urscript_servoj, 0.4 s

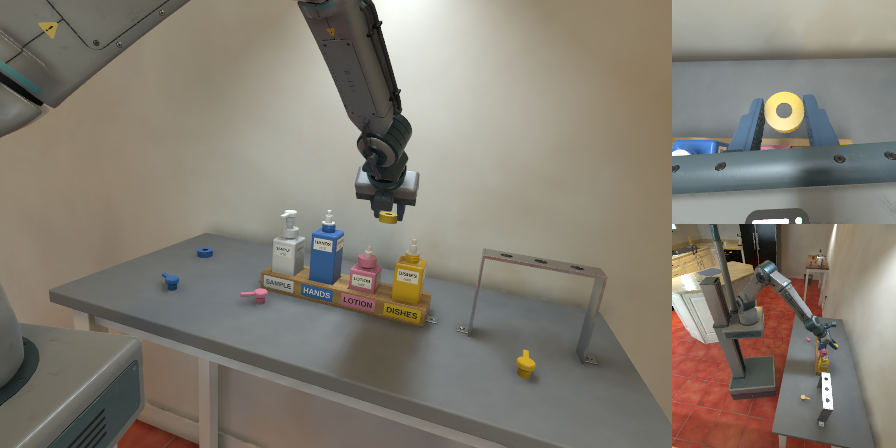R joints 54 40 17 97 74 14 77, 621 -391 191, 71 -14 -69, -19 -98 0, 37. Torso joints 570. Base. Camera -173 -338 367, 96 7 -26, 9 -99 8
servoj([0.9425, 0.7055, 0.2929, 1.6896, 1.2932, 0.2412, 1.3426])
rq_move(170)
set_torso([0.570])
set_base([0.000, 0.000, 0.0000])

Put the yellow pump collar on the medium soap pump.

servoj([1.1235, 0.6978, 0.2153, 1.6688, 1.0879, 0.6293, 1.2329])
rq_move(188)
